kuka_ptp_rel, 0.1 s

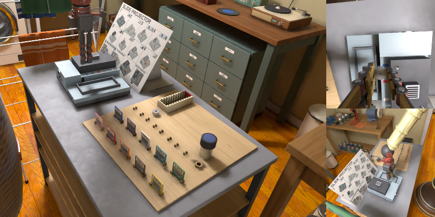R joints -44 35 34 75 0 36 -141, 493 441 158, 0 0 -100, -7 100 0, 25. Torso joints 396. Base. Camera 226 -590 671, 44 69 -58, 87 -48 10

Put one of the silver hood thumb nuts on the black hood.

PTP_REL {A1 -0.46, A2 0.36, A3 -0.39, A4 -0.72, A5 0.65, A6 0.54, A7 -5.83}
GRIP(14.3)
